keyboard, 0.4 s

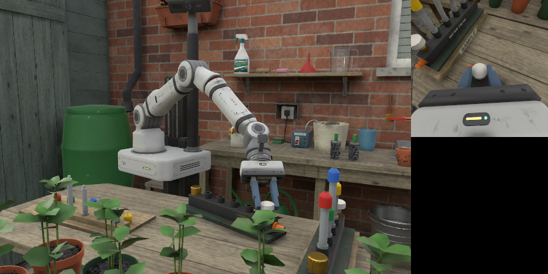R 155 291 800, 3 65 -76, -100 -2 -5, 34. Camera 373, 0 15 99, 100 -1 0

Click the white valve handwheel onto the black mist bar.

> r19 w1 k1 x34
